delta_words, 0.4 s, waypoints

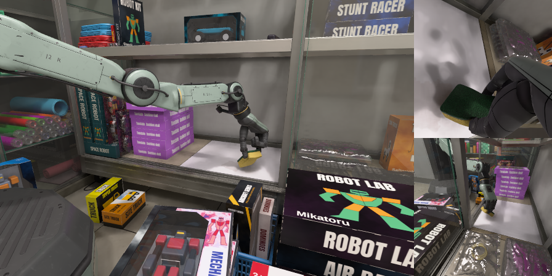R 180 325 870, -3 98 -21, 88 12 46, 23, tips 19 26 149, 20 84 151, 8 52 88, -14 49 78. Camera 613, 0 29 96, 100 0 0

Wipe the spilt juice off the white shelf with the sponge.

R left 1 up 2 near 1 tipnear 13 ccw 8 tipright 8 close 15t500507499i501494499m500500499r500500499
